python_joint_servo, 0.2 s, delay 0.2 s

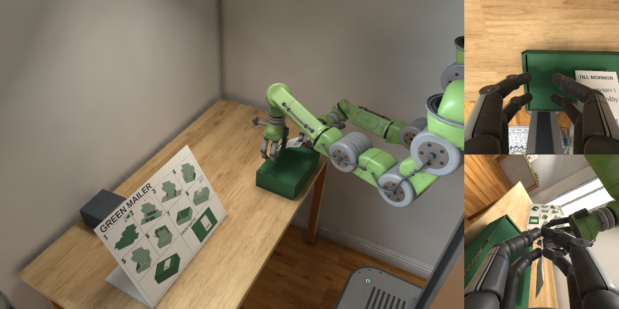R joints 16 -22 65 46 122 -114 -30, 507 -64 178, 23 97 -10, 42 -1 91, 0, tips 18 -7 146, 18 6 146, -18 7 146, -18 -6 146. L joints -18 19 59 29 128 137 -124, 588 37 149, 0 0 -100, 0 -100 0, 30, tips 18 23 147, 18 -23 146, -18 -23 147, -18 23 146. Torso joints 695. Base. Camera 117 1042 1042, 42 -65 -63, -84 -54 -1
right.servo_j([0.288, -0.380, 1.132, 0.798, 2.129, -1.990, -0.518])
right.gripper.move(0.000)
right.move_thumb(0.018, -0.007, 0.146)
right.move_index(0.018, 0.006, 0.146)
right.move_middle(-0.018, 0.007, 0.146)
right.move_ring(-0.018, -0.006, 0.146)
left.servo_j([-0.309, 0.340, 1.032, 0.504, 2.237, 2.387, -2.165])
left.gripper.move(0.030)
left.move_thumb(0.018, 0.023, 0.147)
left.move_index(0.018, -0.023, 0.146)
left.move_middle(-0.018, -0.023, 0.147)
left.move_ring(-0.018, 0.023, 0.146)
torso.move(0.695)
base.move(0.000, 0.000, 0.000)

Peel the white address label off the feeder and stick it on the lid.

right.servo_j([0.285, -0.373, 1.129, 0.793, 2.128, -1.988, -0.518])
right.move_thumb(0.018, -0.004, 0.145)
right.move_index(0.018, 0.003, 0.145)
right.move_middle(-0.018, 0.004, 0.145)
right.move_ring(-0.018, -0.003, 0.145)
left.move_index(0.018, -0.023, 0.147)
left.move_middle(-0.018, -0.022, 0.146)
